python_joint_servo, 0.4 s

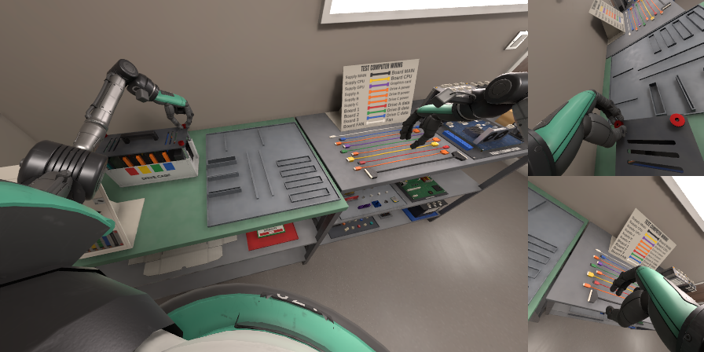R joints 51 38 -28 83 49 -79 3, 609 -275 236, 0 -1 -100, 96 27 0, 28, tips 15 25 124, 24 68 125, 7 68 126, -10 40 66, -21 39 60. L joints 50 47 -13 52 71 -82 -57, 559 485 182, 0 2 -100, -78 63 2, 8, tips 20 -32 124, 23 -55 125, 6 -57 124, -10 -41 59, -21 -40 53. Torso joints 367. Base. Head 17 49. Camera 85 22 571, 61 19 -77, 28 -96 -1
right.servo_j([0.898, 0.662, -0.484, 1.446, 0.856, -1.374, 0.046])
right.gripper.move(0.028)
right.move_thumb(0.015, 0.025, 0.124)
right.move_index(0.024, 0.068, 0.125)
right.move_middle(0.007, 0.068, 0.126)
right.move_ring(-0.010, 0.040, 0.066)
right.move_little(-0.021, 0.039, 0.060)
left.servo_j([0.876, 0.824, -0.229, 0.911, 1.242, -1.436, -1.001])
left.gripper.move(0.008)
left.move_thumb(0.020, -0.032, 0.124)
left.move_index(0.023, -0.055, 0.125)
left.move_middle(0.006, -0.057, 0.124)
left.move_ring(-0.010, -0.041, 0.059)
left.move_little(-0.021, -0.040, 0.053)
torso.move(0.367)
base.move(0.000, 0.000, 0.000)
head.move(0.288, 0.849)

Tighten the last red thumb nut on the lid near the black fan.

right.servo_j([0.900, 0.660, -0.484, 1.441, 0.856, -1.373, 0.044])
right.move_index(0.024, 0.067, 0.125)
right.move_little(-0.021, 0.039, 0.059)
left.servo_j([1.036, 0.770, -0.282, 0.682, 1.253, -1.530, -1.271])
left.gripper.move(0.000)
left.move_thumb(0.013, -0.043, 0.120)
left.move_index(0.022, -0.050, 0.123)
left.move_middle(0.006, -0.055, 0.123)
left.move_ring(-0.011, -0.042, 0.057)
left.move_little(-0.021, -0.041, 0.051)
head.move(0.287, 0.847)
